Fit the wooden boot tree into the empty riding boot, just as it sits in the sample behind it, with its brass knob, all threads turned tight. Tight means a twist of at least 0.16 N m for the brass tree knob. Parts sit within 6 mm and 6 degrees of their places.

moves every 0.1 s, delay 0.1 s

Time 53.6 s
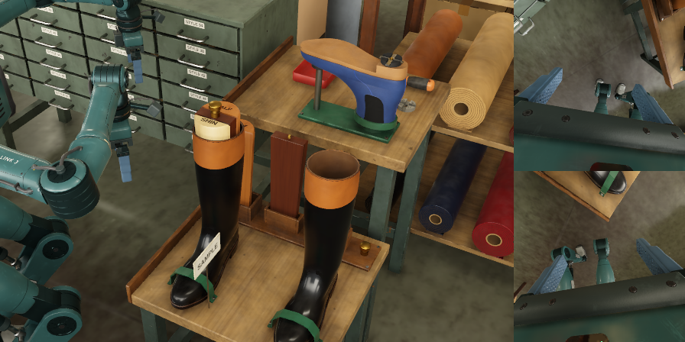C539 R425731545500600499532499405110e420687471 L417734653501600500530500405110e350690687

hold
R500498500 L500498500
R500492500e500492500 L500492500e500492500
R500483500e500483500 L500483500e500483500
R500476500e500477500 L500476500e500477500
R500474500e500477501 L500474500e501476500
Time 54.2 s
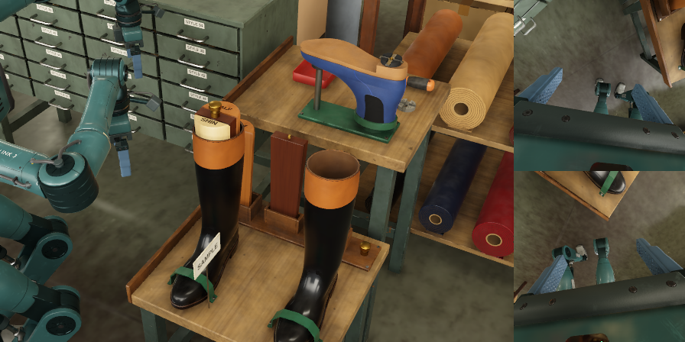C539 R425726545500600499531499405110e420684471 L417729653501600500530500405110e350686687

R500476500e500478501 L500476500e500478500
R500481500e500481500 L500482500e500482500
R500482500e500482500 L500482500e500482500
R500483500e500482500 L500482500e500482500
R500482500e500481500 L500481500e500482500
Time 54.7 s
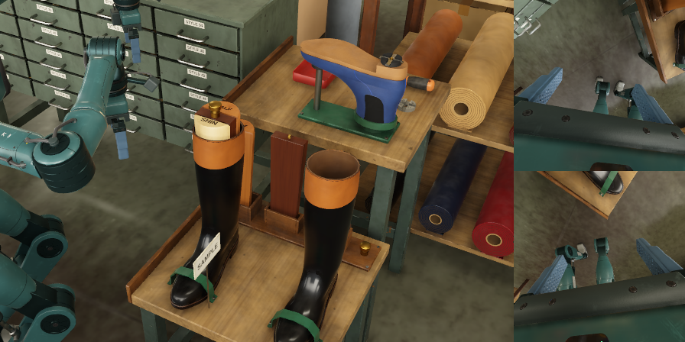C539 R425715545500600499531499405110e420673471 L417718653501600500530499405110e350675687

R500482500e500481500 L500482500e500482500
R500483500e500483500 L500484500e500482500
R500489500e500486500 L500489500e499484501
R500495500
hold
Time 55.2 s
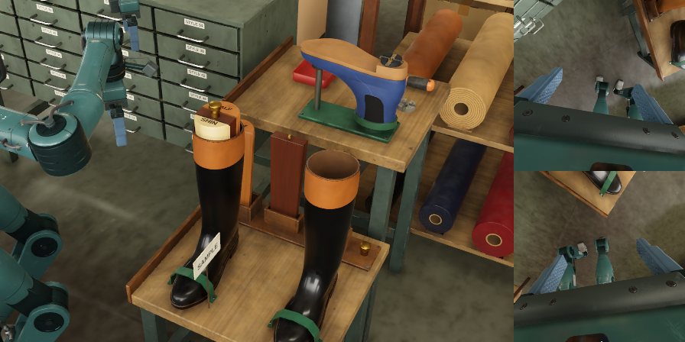C539 R425707545500600499532499405110e420663471 L417710653501600500530500405110e350666687

hold
hold
hold
hold
B500497502
B499493505
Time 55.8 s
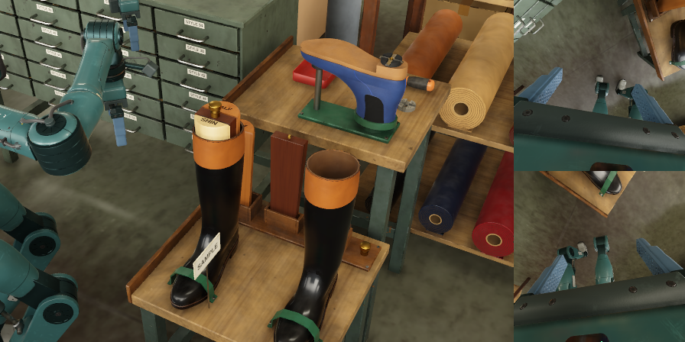C539 R425707545500600499531499405110e420663471 L417710653501600500530500405110e350666687

B498489508
B498486511
B498482513
B498478516
B497474518
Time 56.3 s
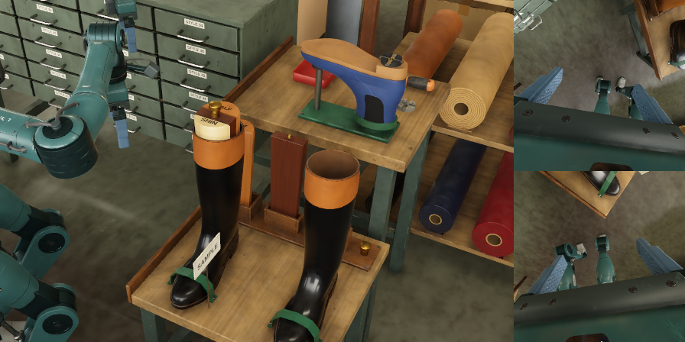C539 R426707542500600499535499406110e424663468 L415710651501600500533499406110e347666682

B496471521
B496469523
B496467525
B496465526
B496463527
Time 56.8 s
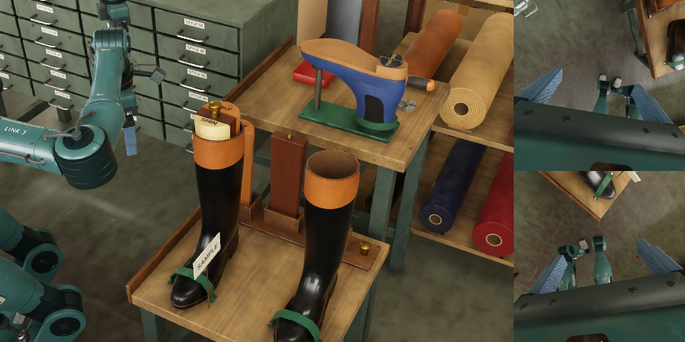C539 R431707535500600499542499409110e434663461 L411710642501600500541499409110e341666669

B496462528
B496460529
B496460529
B496460530
B496461529
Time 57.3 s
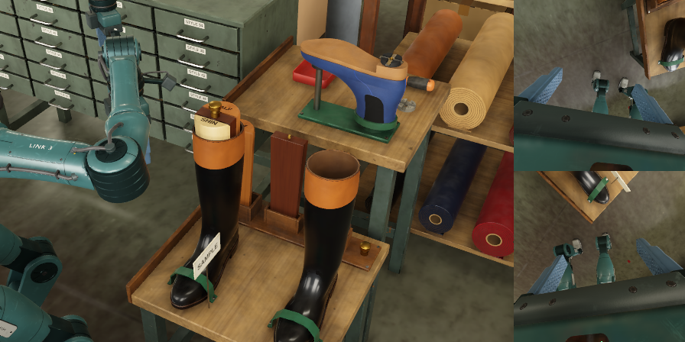C539 R437707527500600499551499414110e448663453 L407710631501600500550499413110e334666650

B495462529
B495462528
B496463527
B497466525
B497468523
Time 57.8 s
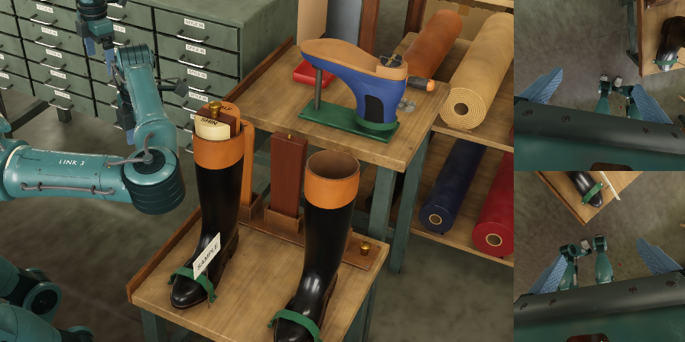C539 R445707519500600500560499420110e463663447 L403710619501600500559500419110e329666631

B496471522
B496474519
B497477517
B498480515
B498484512
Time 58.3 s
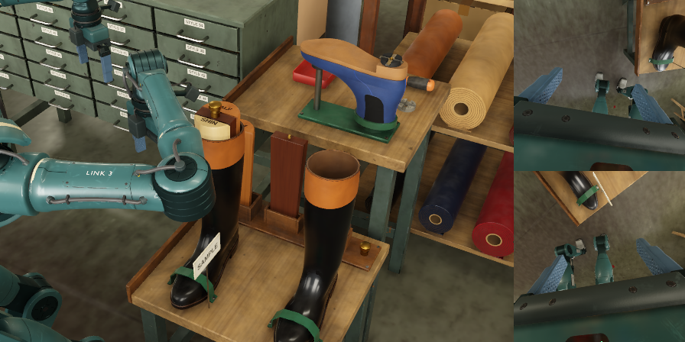C539 R451707514500600500566499425110e475663444 L402710611501600500565500424110e327666616

B498487509
B499491506
B500495504
hold
B500499501
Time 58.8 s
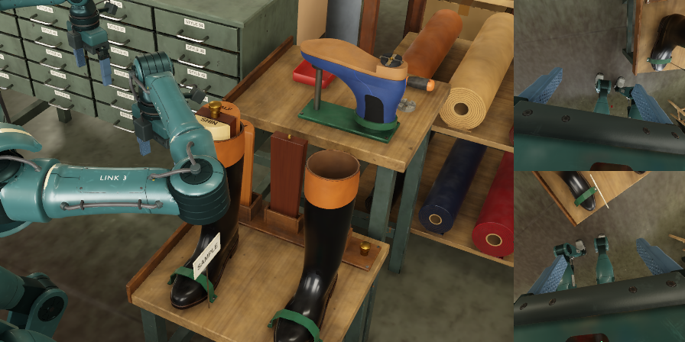C539 R453707512500600500568499427110e479663442 L401710607501600500567500426110e326666611

B500497501
B500495502
B500493503
B499491504
B499489505
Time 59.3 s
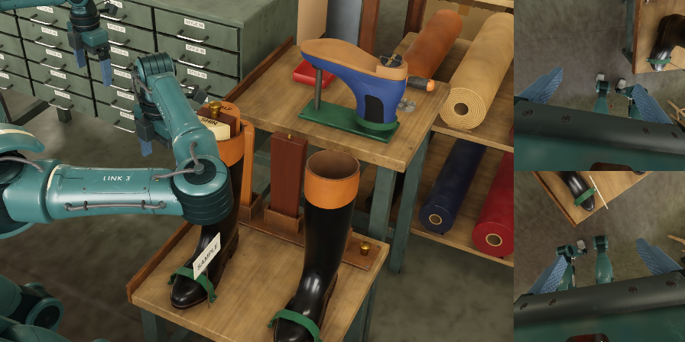C539 R454707511500600500568499427110e481663442 L402710606501600500568500426110e327666609

B500488506
B501486507
B500485508
B500483508
B500482509
